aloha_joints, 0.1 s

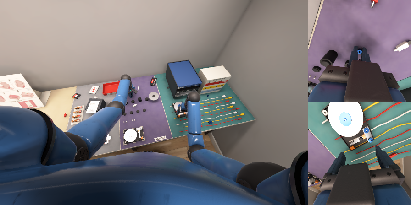R joints -5 10 100 0 -110 0, 491 -181 74, 0 1 -100, 8 -100 -1, 94. L joints 9 39 43 0 -82 40, 640 308 13, 0 0 -100, 76 -66 0, 14. Torso joints 730. Base. Camera 99 10 821, 52 7 -85, 14 -99 0
[0.164, 0.682, 0.755, 0.002, -1.438, 0.691, 0.15, -0.081, 0.176, 1.744, 0.006, -1.915, 0.001, 1.00, 0.730, 0.000, 0.000, 0.000]

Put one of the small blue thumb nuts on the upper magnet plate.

[0.164, 0.677, 0.781, 0.002, -1.458, 0.691, 0.08, -0.081, 0.176, 1.744, 0.006, -1.915, 0.001, 1.00, 0.730, 0.000, 0.000, 0.000]
